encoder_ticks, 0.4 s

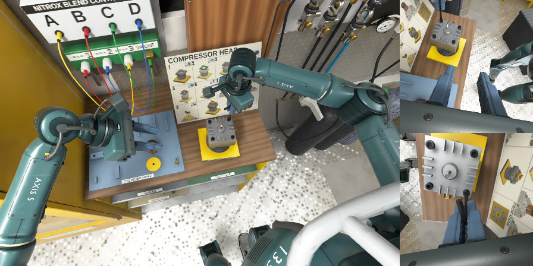R joints 90 12 -82 74 -93 98 -45, 518 -27 207, 1 -2 -100, 96 28 0, 5. L joints 86 70 -68 104 -50 81 -53, 418 220 328, -1 -71 -71, -100 2 -1, 34. Torso joints 482. Base. Camera 190 168 807, 41 -11 -91, -26 -97 0
3069,2189,1111,2892,988,3160,1539,5,3032,2839,1278,3232,1477,2974,1445,34,482,0,0,2048

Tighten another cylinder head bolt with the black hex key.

3062,2184,1116,2881,984,3166,2072,0,3032,2838,1278,3231,1477,2974,1445,34,482,0,0,2048
